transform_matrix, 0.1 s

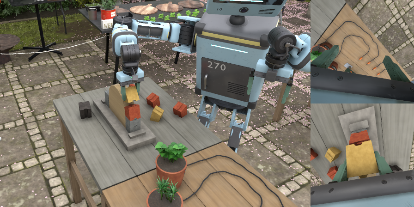R 472 -333 1053, -1 -1 -100, 84 -55 0, 55. L 459 223 1219, 0 0 -100, 0 100 0, 110. Base. Camera 1465 262 1771, -76 -36 -55, -45 89 3
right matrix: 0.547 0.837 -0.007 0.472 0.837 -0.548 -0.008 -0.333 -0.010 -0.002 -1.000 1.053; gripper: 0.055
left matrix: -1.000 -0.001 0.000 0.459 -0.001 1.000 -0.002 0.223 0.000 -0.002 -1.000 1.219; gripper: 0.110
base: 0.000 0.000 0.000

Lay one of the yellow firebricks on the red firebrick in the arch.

right matrix: 0.549 0.836 -0.007 0.471 0.836 -0.549 -0.008 -0.334 -0.011 -0.001 -1.000 1.049; gripper: 0.045
left matrix: -1.000 -0.001 0.000 0.458 -0.001 1.000 -0.002 0.224 0.000 -0.002 -1.000 1.219
